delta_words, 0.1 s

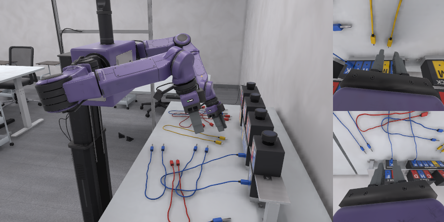R 93 331 705, 29 96 1, -3 0 100, 26. L 267 531 1115, 39 89 -25, 54 0 84, 27. Base. Camera 1446, -1 37 93, 100 1 0

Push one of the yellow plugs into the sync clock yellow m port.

R right 0 L right 0 tipaway 0 B500500500
